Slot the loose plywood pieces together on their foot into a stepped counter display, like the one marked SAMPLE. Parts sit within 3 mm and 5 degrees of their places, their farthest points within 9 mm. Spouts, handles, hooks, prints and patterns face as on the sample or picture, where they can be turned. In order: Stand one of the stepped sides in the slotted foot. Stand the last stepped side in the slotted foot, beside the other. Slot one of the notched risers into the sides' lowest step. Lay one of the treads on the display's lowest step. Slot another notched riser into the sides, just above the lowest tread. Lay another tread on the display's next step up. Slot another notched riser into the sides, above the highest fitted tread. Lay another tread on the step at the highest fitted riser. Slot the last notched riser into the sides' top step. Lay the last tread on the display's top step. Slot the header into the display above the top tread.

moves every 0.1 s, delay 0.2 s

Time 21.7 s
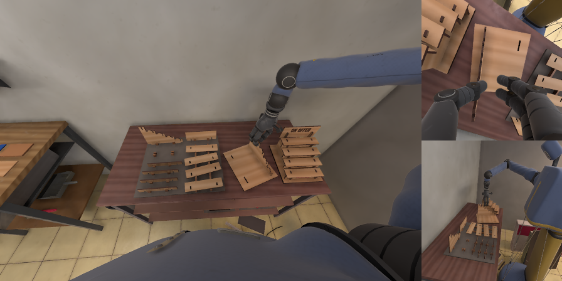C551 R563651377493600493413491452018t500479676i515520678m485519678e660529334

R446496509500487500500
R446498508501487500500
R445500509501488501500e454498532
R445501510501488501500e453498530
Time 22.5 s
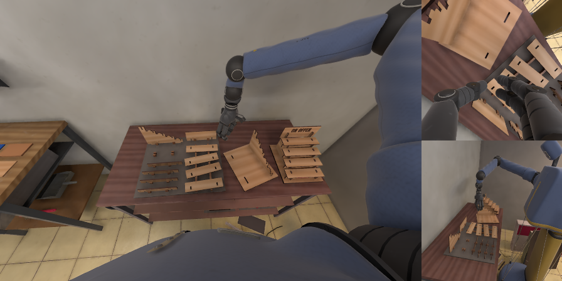C551 R518650385496600491436491424018t500479676i515520678m485519678e621523363

R446501509501488501500e450501518
R446501509501488501500e449502516
R446500510501488501500e448502514
R445501510501487501500e446503512
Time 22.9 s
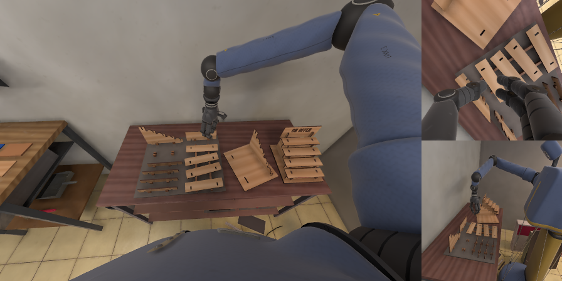C551 R496651389497600491451491413018t500479676i515520678m485519678e598523372

R445502510501487501500e446504510
R446502509501488501500e446503507
R446501509501488501500
R446501509501487501500
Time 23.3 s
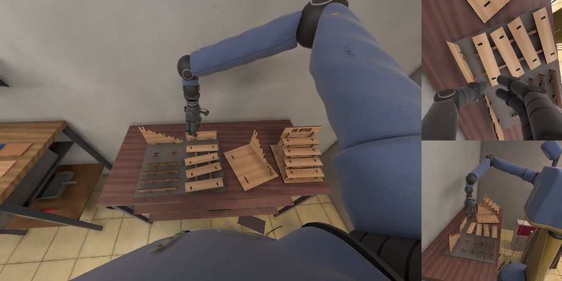C551 R470652394498600491470491405018t500479676i515520678m485519678e569523378

R445501509501487500500
R446501509501488500500
R446501509501488501500
R447501509501488501500e443504493
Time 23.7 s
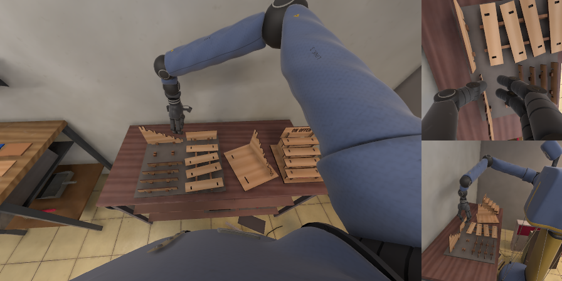C551 R448653398500600491488491401018t500479676i515520678m485519678e545524378

R450501509502489501500e445504491
R455500508502490501500e452505490
R468501505501493501500e465507492
R481500503501495501500e477503494
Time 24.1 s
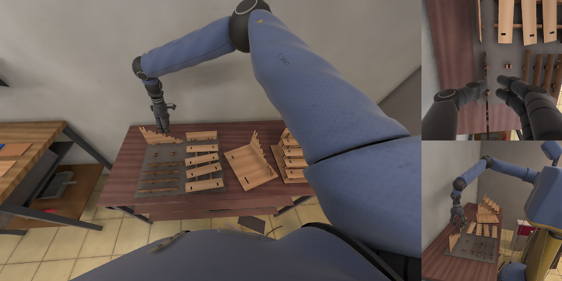C551 R427654402501600491505491400018t500479676i515520678m485519678e523526374

R492499501e489501497
Re497504500
hold
hold
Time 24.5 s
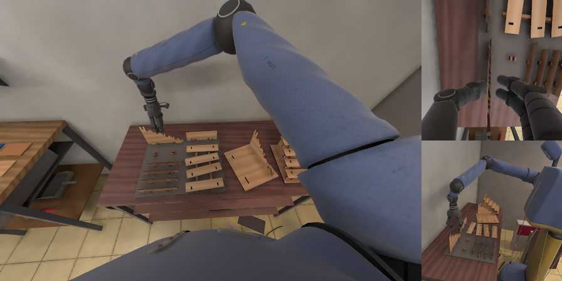C551 R422654403500600492509492401018t500479676i515520678m485519678e517526372

R500499498
hold
hold
hold
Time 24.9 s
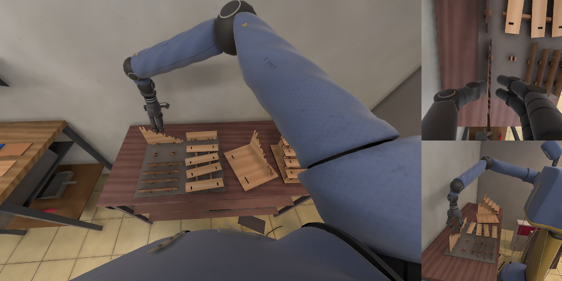C551 R422654403500600492509492401018t500479676i515520678m485519678e517526372

hold
hold
R501499500
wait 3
R496504498
R492511498
R487521499
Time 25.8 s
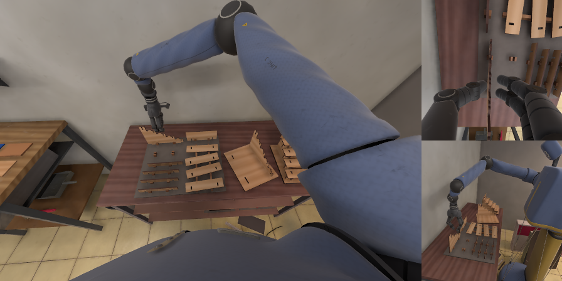C551 R422654403500600492509492401018t500479676i515520678m485519678e518526373

R486529499
R490534499
R496534499
R500527499
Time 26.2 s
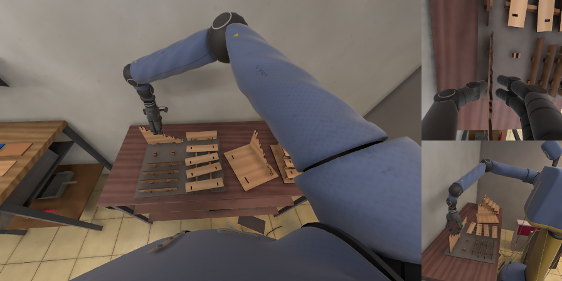C551 R418663403500600492509492401018t500479676i515520678m485519678e512533372

R501518499
R500508499
hold
hold
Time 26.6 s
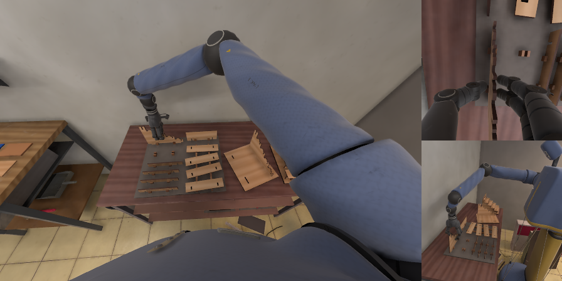C551 R417675403500600492509492401018t500479676i515520678m485519678e509542371

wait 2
R500499499t500503501i500495500m500497501
R500500499t500504501m500496501
Rt500504500i500495500m500495500
R500500499t500506500i500494500m500494500
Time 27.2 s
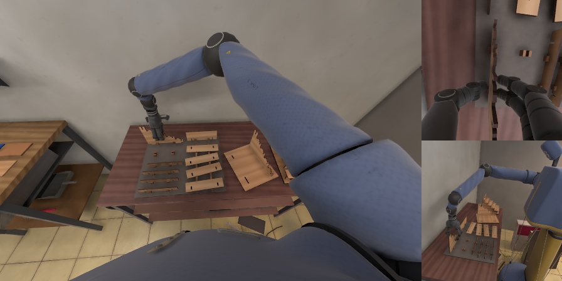C551 R417676403500600492509492401017t500480676i515519678m485519678e509542371

Rt500506500i500495500m500494500
Rt500505500i500494500m500494500
Rt500501499i500499499m500499499
Rt500509495i500492496m500492496
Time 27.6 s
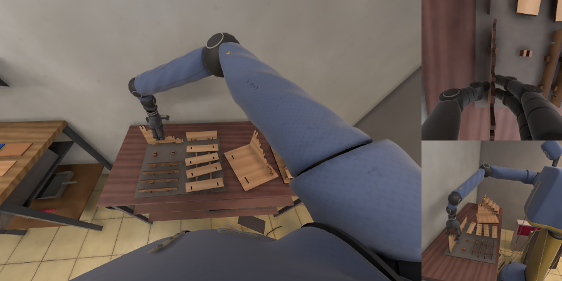C551 R417676403500600492509492401004t500486677i515513679m485513679e509543371

Rt500519490i500486493m500486493
R500497498t500525487i500481491m500481491
R500491498
R500484499t500523488e497489498
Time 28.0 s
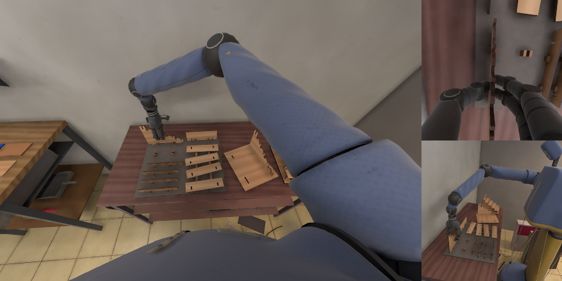C551 R417676403500600492509492401001t500488676i515511678m485511678e509543371

R501475499e498484498
R501465498
R502454499500501500500
R505447498
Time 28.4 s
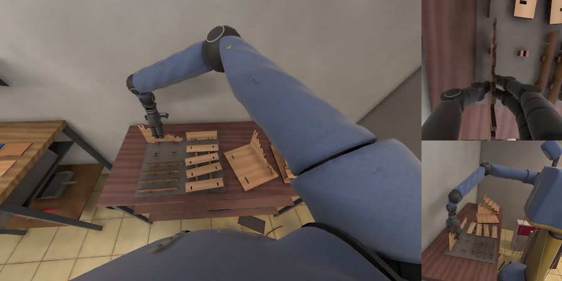C551 R417669402500600492509492401000t500488676i515511678m485511678e511535371

R508443496499502500500
R512443494499504499500
R518447493500506499500e523466499
R525452489500507500500
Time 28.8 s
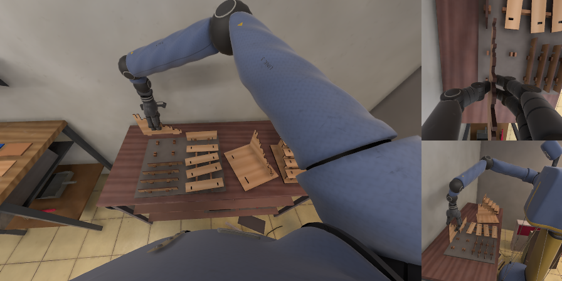C551 R419650402500600492508492401000t500488676i515511678m485511678e516524371

R535461486499510500500
R544471484499512500500
R550487482499514500500
R552500481499515499500e557503507
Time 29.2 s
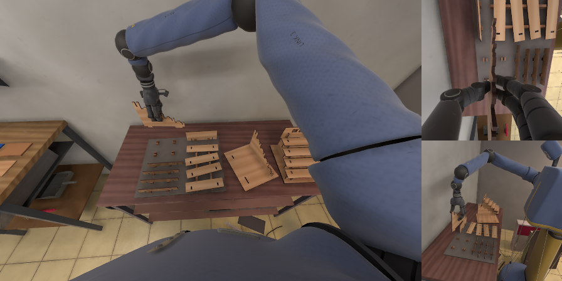C551 R429630398499600493497493400000t500488676i515511678m485511678e531511372

R552510480498515499500e555509506
R551514480499515499500e554512504
R551517480499515499500e554516503
R550516480499514500500e553515500
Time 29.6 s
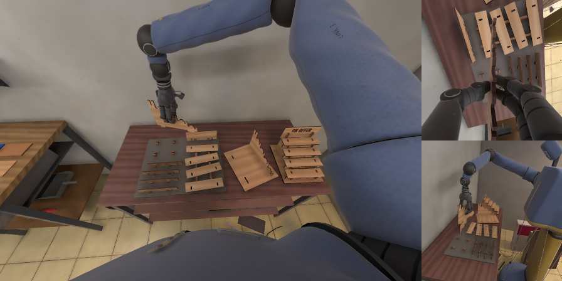C551 R450628391497600493476493403000t500488676i515511678m485511678e555510375

R549516481499514500500
R550516481499514499500
R550515481499515499500
R550516480499515500500e553514490
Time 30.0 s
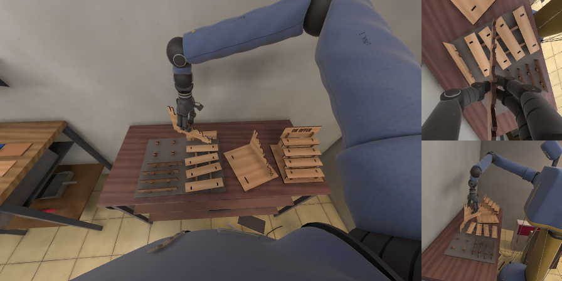C551 R472635384496600494456492411000t500488676i515511678m485511678e578516375

R550516480500515500500
R550515481500514499500
R549515480499514499500
R549515481499514500500e552515480
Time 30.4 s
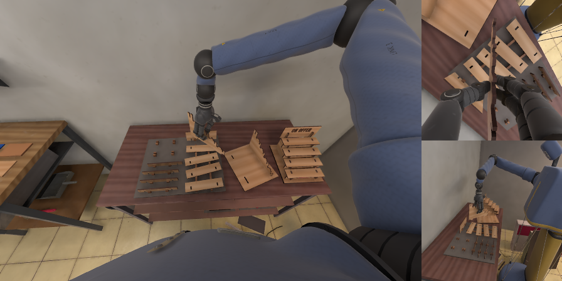C551 R496643375494600495435492424000t500488676i515511678m485511678e606523370

R550516481500514500500e552514477
R549517481500514499500e551514476
R548518481500514499500e547517475
R547520481500514499500e549518472
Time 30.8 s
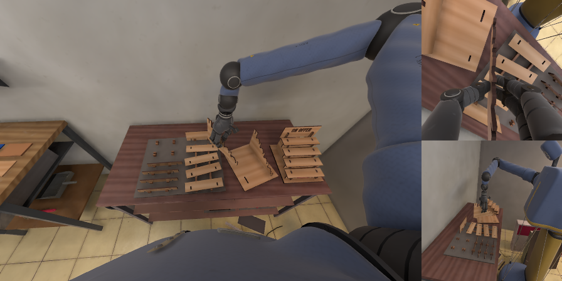C551 R518650368493600496421492439000t500488676i515511678m485511678e627529361

R542522483500513500500e543519472
R536524485499511500500
R524520491500507499500
R511517495500503499500
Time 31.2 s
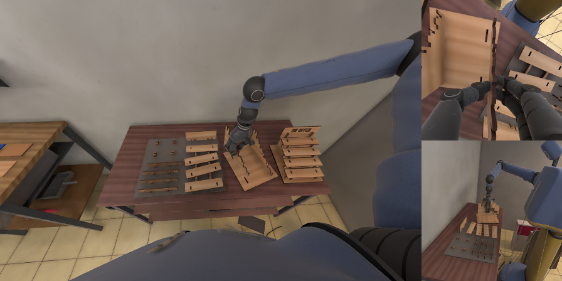C551 R535659362492600497411492454000t500488676i515511678m485511678e641535353

R502511498
R499506499
hold
hold
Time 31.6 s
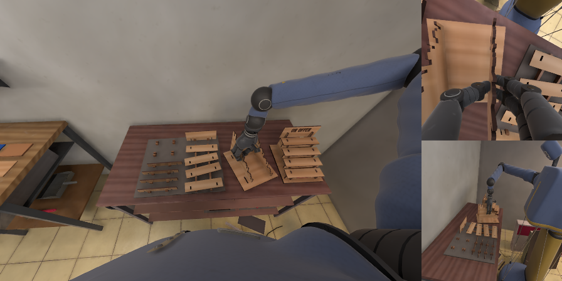C551 R541667360493600497409492460000t500488676i515511678m485511678e646541349

hold
hold
hold
hold
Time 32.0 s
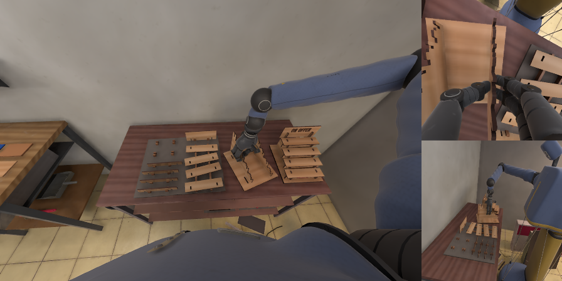C551 R542667360493600497409492460000t500488676i515511678m485511678e646541349

hold
R498498499
hold
R498499499
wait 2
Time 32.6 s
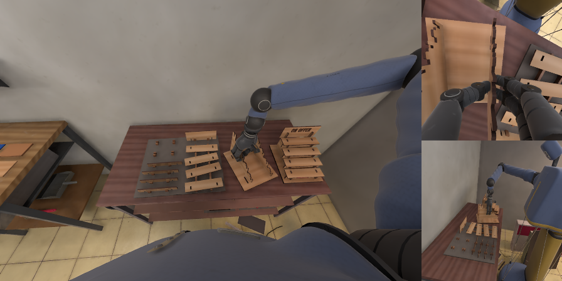C551 R541667360493600497409492460000t500488676i515511678m485511678e646541350

R499505499
R499512498501500500500
R499514498
R499512498501500501500t500522489i500481491m500481491e502508498
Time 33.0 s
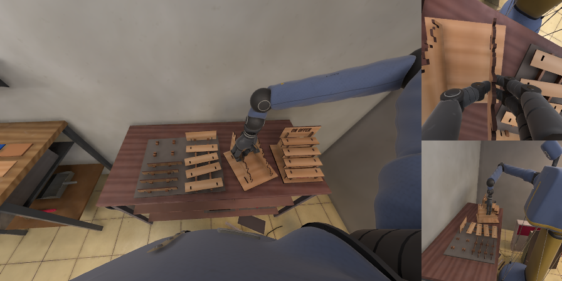C551 R541669360493600497409492460000t500488676i515511678m485511678e646543350

R499508498
R499504498
hold
hold
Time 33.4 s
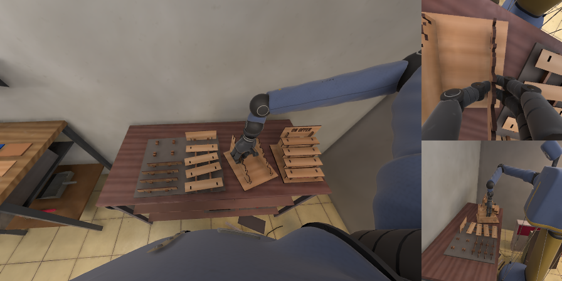C551 R541674359492600498409492460000t500488676i515511678m485511678e646544350

hold
R499499499
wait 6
R499499499501501499500
R499500499
R499501499
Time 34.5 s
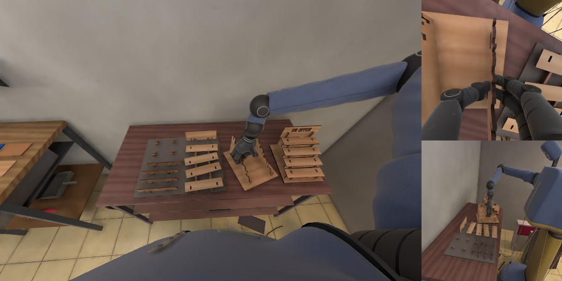C551 R541674359492600498409492460000t500488676i515511678m485511678e646545350

R499502499
R499504499
R499505499
R499507499
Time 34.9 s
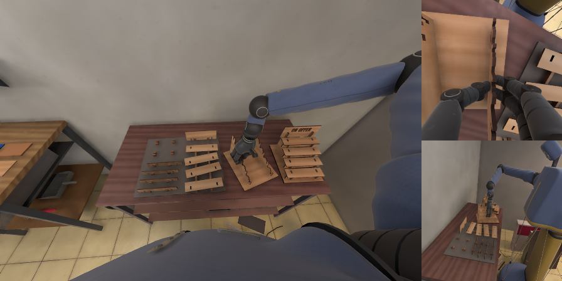C551 R541675359493600499408493461000t500488676i515511677m485511678e645545351

R499506500
R499506498
R500507498
hold
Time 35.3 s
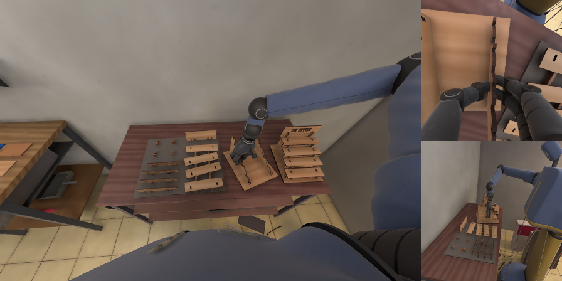C551 R541677360492600499408493461000t500488676i515511677m485511678e645547351

hold
hold
hold
hold
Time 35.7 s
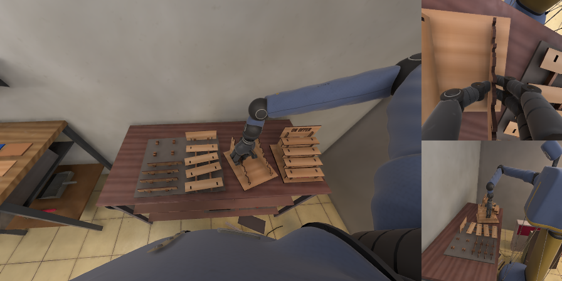C551 R541678360492600499408492461000t500488676i515511677m485511677e645548351

R499502498t500511495i500490496m500490496
R499500498t500501500i500499500m500499500
R499499499t500499500i500501500m500501500
Rt500498500i500503500m500503500
Rt500497500i500503500m500503500
Rt500494500i500506500m500506500
Rt500494500
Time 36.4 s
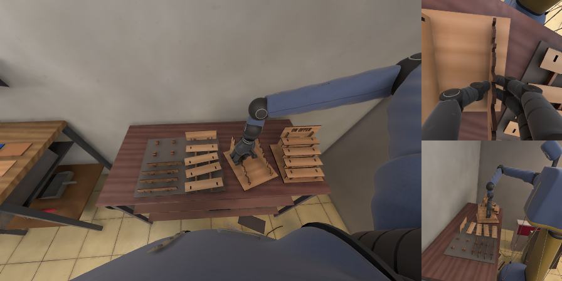C551 R541678360492600499408493461005t500486676i515513678m485513678e645548351

Ri500504500m500504500
hold
R499498498
hold
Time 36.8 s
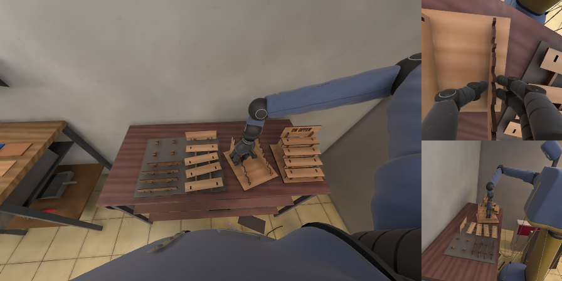C551 R541678359492600499408493461017t500480676i515519678m485519678e645548351

R499498499
hold
hold
R499492499
R499484499
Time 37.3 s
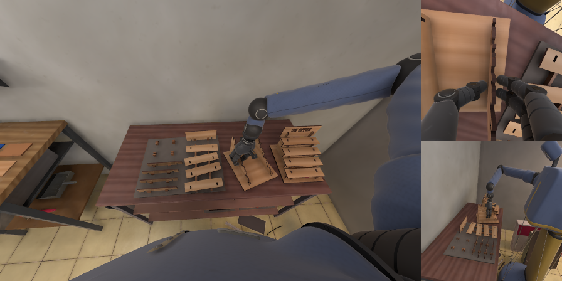C551 R541678359492600499408493461017t500479676i515519678m485519678e645547351

R499470499e505481495
R496459497500499500500e504474495
R486456495500495500500e494471502
R474462490500492499500e482477512
